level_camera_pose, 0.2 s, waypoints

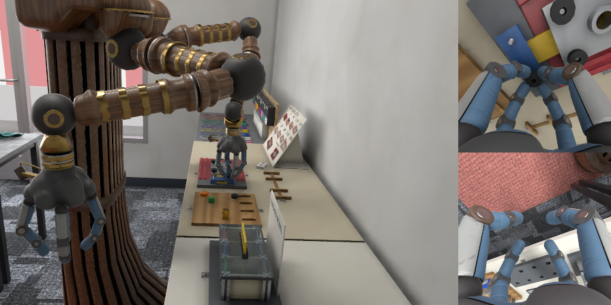R -326 445 728, 0 100 0, 93 0 37, 60, tips 0 -40 179, 40 0 179, 0 40 179, -40 0 179. L 38 584 1610, 1 100 0, -32 0 95, 24, tips 0 21 179, 23 0 179, 1 -23 179, -21 -1 179. Base. Camera 644, 2 29 96, 100 -5 0
R419611432500600500593500537060t500500500i500500500m500500500r500500500 L510646653501600500468500595024t500500500i500500500m500500500r500500500 B500500500

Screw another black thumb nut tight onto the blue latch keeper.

Ri500500501m500500501r500500501 L510646652500600500461500592025t500501500
